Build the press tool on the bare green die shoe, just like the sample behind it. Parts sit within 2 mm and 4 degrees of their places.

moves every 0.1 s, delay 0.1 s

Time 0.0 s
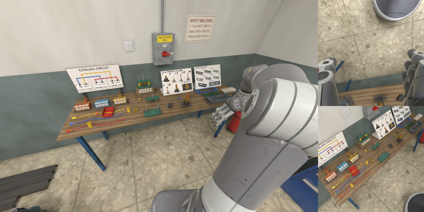C539 R604618358500600500400500499152t500408676i530590678m500590678r470590678e548531279

hold
B503500502
B510500509
B521500518
B531501527
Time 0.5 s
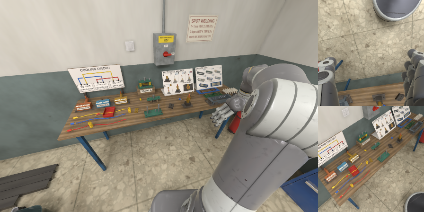C539 R604618358500600500400500499152t500408676i530590678m500590678r470590678e548531278

R499501502 B540501534
B548502540
R499500501 B555502546
B561503550
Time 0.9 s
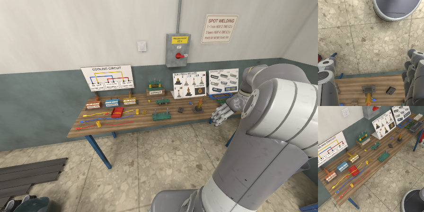C539 R604618358500600500400500499152t500408676i530590678m500590678r470590678e549531275

B565503554
B566503555
B566503555
B565503555
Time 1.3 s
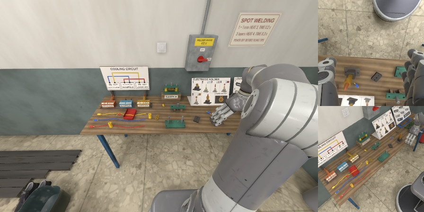C539 R604618358500600500400500499152t500408676i530590678m500590678r470590678e549531274

B562503552
B556503548
B550502542
B543502534
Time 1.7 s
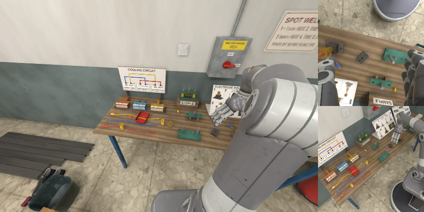C539 R604618358500600500400500499152t500408676i530590678m500590678r470590678e549531275

B534501528
B524501520
R501499498 B514501511
R502499498
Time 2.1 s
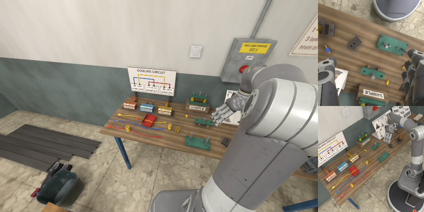C539 R604618358500600500400500499152t500408676i530590678m500590678r470590678e548531278

hold
hold
hold
hold
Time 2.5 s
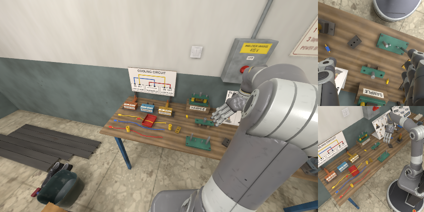C539 R605618358500600500400500499152t500408676i530590678m500590678r470590678e548531279

hold
R504504500500504500500t500502500i500498500m500498500r500498500 B500500500
R510508501500509500500t500511500i500489500m500489500r500489500
R517514502500514500500t500512500i500488500m500488500r500488500
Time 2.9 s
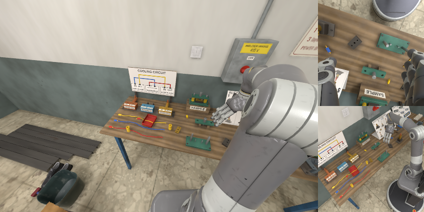C539 R606619358500600500400500504152t500409676i530589678m500589678r470589678e549531279

R522519502501519500500t500510499i500489499m500489499r500489499
R528524502501524501500t500508499i500490499m500490499r500490499
R532527502501527501500t500507500i500489500m500489500r500489500
R533530503500528500500t500506500i500488500m500488500r500488500
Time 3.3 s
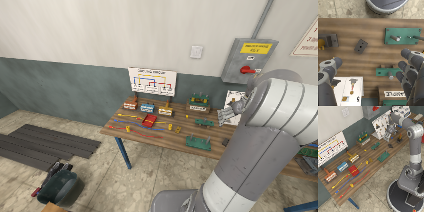C539 R617628359499600501406499535127t500422676i530573678m500573678r470573678e554534285

R531533503500527500500t500507500i500488500m500488500r500488500
R526537502501522500500t500507499i500488500m500488500r500488500
R520541501501516500500t500508499i500488500m500488500r500488500
R512542500501511499500t500509499i500488500m500488500r500488500
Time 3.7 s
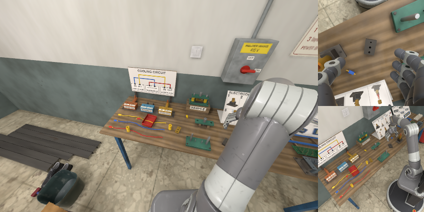C539 R629644359498600501426498567105t500430676i530559678m500559678r470559678e562539294

R506542501500506499500t500510500i500488500m500488500r500488500
R502541500t500511500i500488500m500488500r500488500
R500538500501500499500t500511500i500495500m500495500r500495500
R500529500t500511500i500495500m500495500r500495500
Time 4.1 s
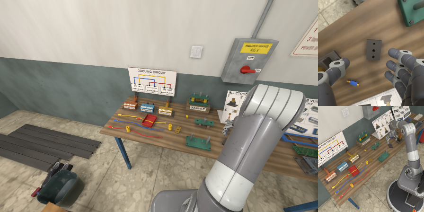C539 R632662359498600500431499573081t500440676i530545678m500545678r470545678e568545300

R499519500501500500500t500510500i500496500m500496500r500496500
R499510500t500512500
R500503500t500503500i500498500m500498500r500498500
Rt500509499i500494499m500494499r500494499
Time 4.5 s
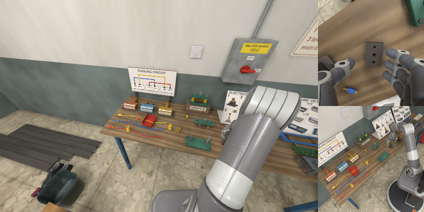C539 R632669360498600501431498573065t500452676i530541678m500541678r470541678e570547303

Rt500505500i500499500m500499500r500499500
R499501500t500508500i500497500m500497500r500497500
R496507502t500501500i500501500m500501500r500501500
R493515503i500502500m500502500r500502500
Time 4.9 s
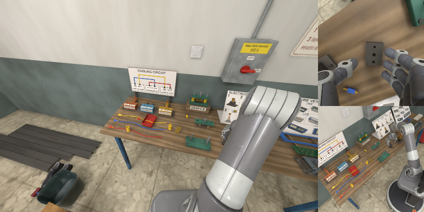C539 R631670360499600502431498573056t500459676i530538678m500538678r470538678e570547303

R494522503t500499500
R496524502
R498519501
R499512500
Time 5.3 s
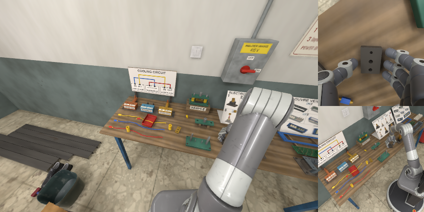C539 R629679361498600501431498573058t500458676i530540678m500540678r470540678e572550306

R500506499
hold
hold
R500500500500499500500t500503500i500496500m500496500r500496500
Rt500504500
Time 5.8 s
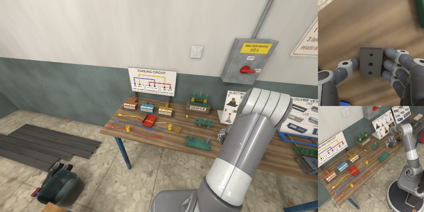C539 R629681361499600501431498573058t500458675i530540678m500540678r470540678e573551307

Rt500504500i500495500m500495500r500495500
Rt500504500i500495500m500495500r500495500
Rt500504500i500495500m500495500r500495500
Rt500504500i500496500m500496500r500496500
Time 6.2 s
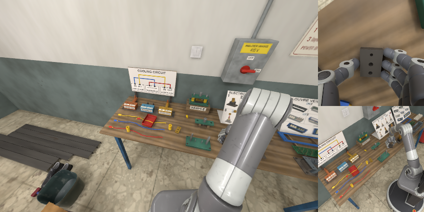C539 R629681361499600501431498572049t500462676i530534678m500534678r470534678e573551307

R500501500t500499500i500501500m500501500r500501500
Rt500508498i500497499m500497499r500497499
Rt500517496i500492498m500492498r500492498
Rt500523493i500488497m500488497r500488497
R500499500
R500492500t500522493i500487497m500487497r500487497
R500483500
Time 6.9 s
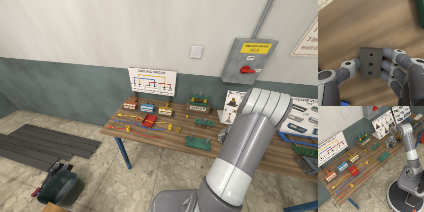C539 R629681361499600501431498572044t500465675i530533678m500533678r470533678e573551307

R500469500
R500456500
R500446501
R498442500500502500500
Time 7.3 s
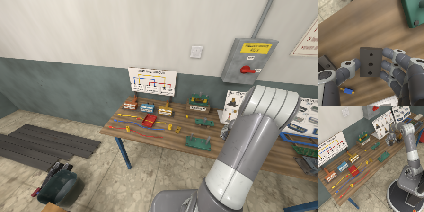C539 R629666361499600502431498572044t500465675i530532678m500532678r470532678e569547303

R489442500500506500500
R477447500499511500500
R461464500499520500500
R448482500500527500500
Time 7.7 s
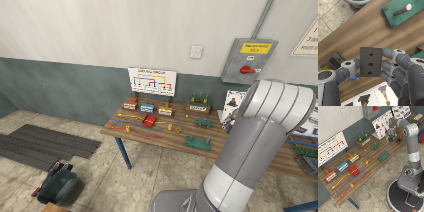C539 R622643361500600502441498580044t500465675i530532678m500532678r470532678e560539294

R441493500500530501500
R440496500499531501500
R441498499499531501500
R441500499500530500500
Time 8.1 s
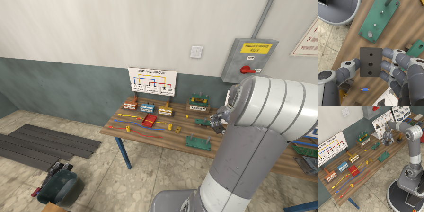C539 R597641361500600502483498599044t500465675i530532678m500532678r470532678e547533286

R445506499500528500500
R453515500500525501500
R470527500500516501500
R486535500500508501500
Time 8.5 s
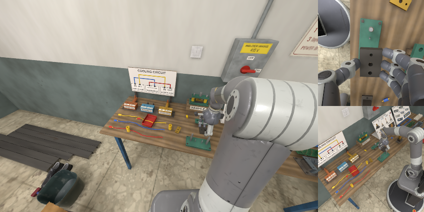C539 R575646362501600502522498597044t500465675i530532678m500532678r470532678e540530280

R496538500
R499536500
R500529499
R501521499
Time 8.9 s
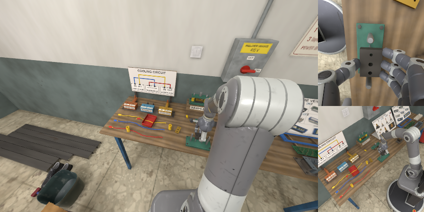C539 R572663362501600501527499596044t500465675i530532678m500532678r470532678e541533288

R501511500
hold
hold
hold
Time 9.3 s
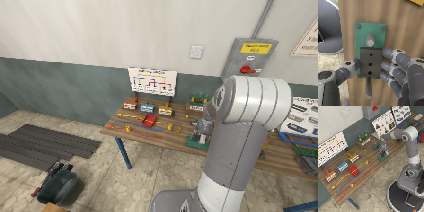C539 R573667362501600502526498596044t500465675i530532678m500532678r470532678e542534292

R500499499
R500501498
R500503498501499501500
R500504498
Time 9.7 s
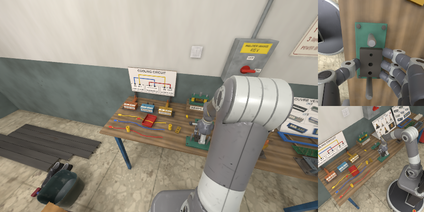C539 R572668361500600502526498596044t500465675i530532678m500532678r470532678e542534291

R500504499
R500503500
R500503500
R500504500
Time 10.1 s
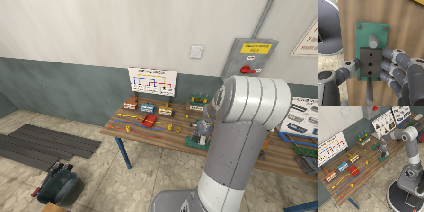C539 R573670361500600503526498597044t500465675i530532678m500532678r470532678e543534292

R500504500
R500504500
R500503499
R500503499
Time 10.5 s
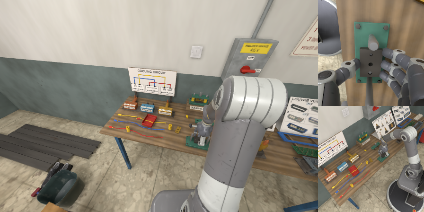C539 R572672361500600502526498597044t500465675i530532678m500532678r470532678e543535294

R500503500
R500504500
R500504500
R499504500
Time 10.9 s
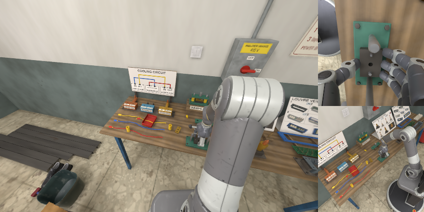C539 R573675361500600503526498597044t500465675i530532678m500532678r470532678e543536295

R499504500
R500502500
hold
hold
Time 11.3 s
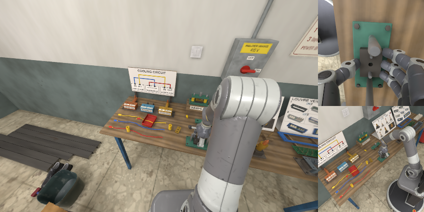C539 R572676361500600502526498597044t500465675i530532678m500532678r470532678e544536297

R500500499t500515496i500491498m500491498r500491498
Rt500505499i500497499m500497499r500497499
R500499500t500499500i500501500m500501500r500501500
R500499500t500498500i500502500m500502500r500502500
Rt500497500i500503500m500503500r500503500
R500497500t500497500i500503500m500503500r500503500
R500488500i500503500m500503500
R500477500i500503500m500503500r500503500
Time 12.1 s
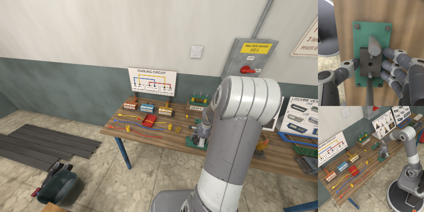C539 R572676361500600503526498597051t500461675i530536678m500536678r470536678e544536296

R500462499
R499449501
R492445506t500499500
R482449513
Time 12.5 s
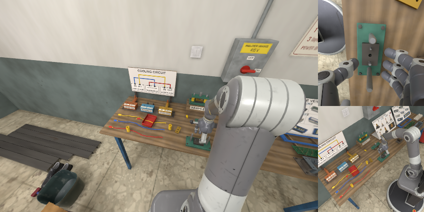C539 R572660361500600503525497597055t500460675i530538678m500538678r470538678e541532286

R468466523500500499500
R457484531501500499500
R451497536
R451502536501501500500
